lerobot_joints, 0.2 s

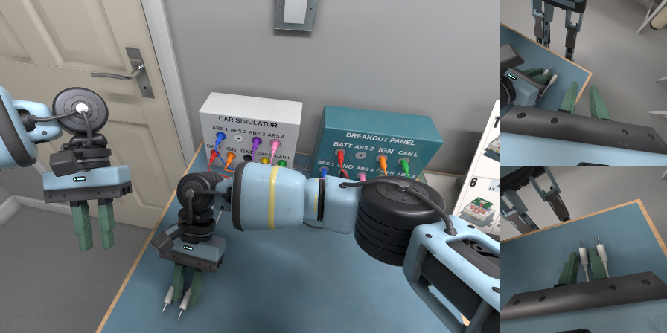R joints 97 -4 -94 72 -66 82 -93, 333 123 17, -64 17 -75, 26 96 -1, 23. L joints 121 49 -103 101 -53 103 -122, 379 252 148, -66 -7 -75, -10 100 -1, 23. Torso joints 409. Base. Head 0 46. Camera 193 0 516, 70 0 -72, 0 -100 0
{"right_j1.pos": 96.6, "right_j2.pos": -3.6, "right_j3.pos": -94.1, "right_j4.pos": 71.6, "right_j5.pos": -65.9, "right_j6.pos": 82.1, "right_j7.pos": -93.5, "right_grip.pos": 21, "left_j1.pos": 121.3, "left_j2.pos": 48.9, "left_j3.pos": -103.0, "left_j4.pos": 100.6, "left_j5.pos": -53.5, "left_j6.pos": 103.3, "left_j7.pos": -122.3, "left_grip.pos": 21, "t1.pos": 409.2, "forward.pos": 0.0, "left.pos": 0.0, "turn_left.pos": 0.0, "pan.pos": 0.0, "tilt.pos": 45.8}

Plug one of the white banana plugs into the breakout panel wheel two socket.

{"right_j1.pos": 96.2, "right_j2.pos": -3.8, "right_j3.pos": -94.3, "right_j4.pos": 71.1, "right_j5.pos": -66.2, "right_j6.pos": 82.0, "right_j7.pos": -93.9, "right_grip.pos": 21, "left_j1.pos": 121.2, "left_j2.pos": 48.9, "left_j3.pos": -103.0, "left_j4.pos": 100.5, "left_j5.pos": -53.5, "left_j6.pos": 103.3, "left_j7.pos": -122.3, "left_grip.pos": 21, "t1.pos": 409.2, "forward.pos": -0.1, "left.pos": 0.0, "turn_left.pos": 0.0, "pan.pos": 0.0, "tilt.pos": 45.8}
